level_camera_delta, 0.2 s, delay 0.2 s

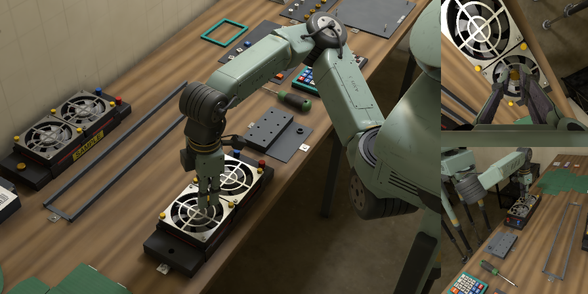R -26 922 839, 0 100 1, 38 1 -92, 18. Base. Camera 1025, 0 68 73, 100 -1 0

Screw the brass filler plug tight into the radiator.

R441500423500473500491 B500500500
